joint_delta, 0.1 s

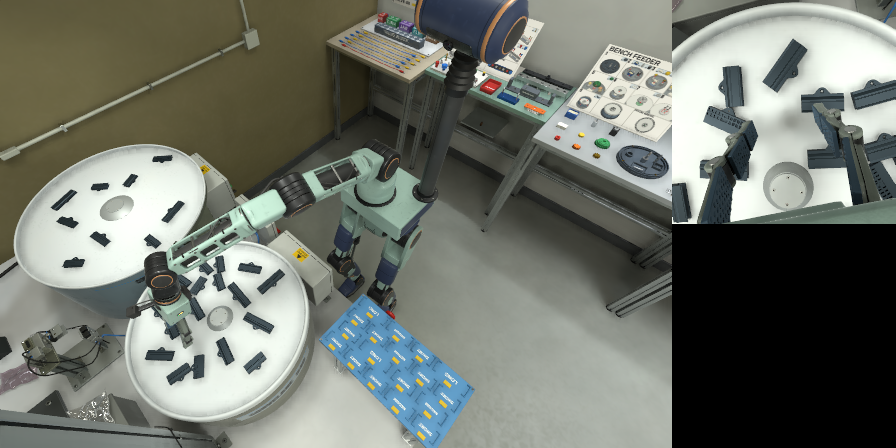R joints -2 65 -30 44 35 60 -25, 785 -98 67, 29 1 -96, 5 -100 0, 75. Torso joints 424. Base. Camera 657 446 1011, -40 -41 -82, -70 72 -3

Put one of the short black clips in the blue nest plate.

R505493502506499502489495 B500500500
